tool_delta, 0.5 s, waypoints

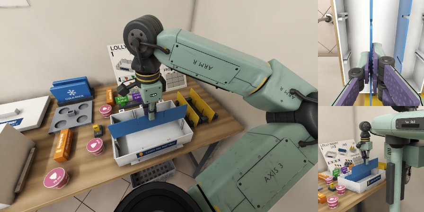R -28 320 287, 1 100 0, -34 0 94, 2. Base. Head -1 44. Camera 475, 0 70 72, 100 0 0

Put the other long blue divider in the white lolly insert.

R501501525499501500498 E500499
